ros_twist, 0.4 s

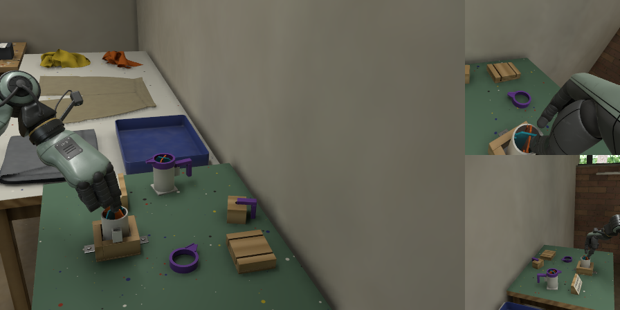R 507 21 118, 27 -1 -96, 19 -98 6, 6, tips 19 38 149, 21 74 150, 8 52 88, -13 48 79. Base. Camera 251 -673 597, 57 69 -45, 79 -61 5

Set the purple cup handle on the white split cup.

twist: {linear: {x: 0.086, y: -0.024, z: 0.064}, angular: {x: -0.20, y: 0.08, z: 0.58}}
gripper: {position: 0.008}
thumb: {thumb_x: 0.000, thumb_y: 0.009, thumb_z: -0.001}
index: {index_x: 0.000, index_y: -0.006, index_z: -0.001}
middle: {middle_x: 0.000, middle_y: 0.000, middle_z: 0.000}
ring: {ring_x: 0.000, ring_y: 0.000, ring_z: 0.000}
cmd_vel: {linear: {x: 0.000, y: 0.000}, angular: {z: 0.000}}
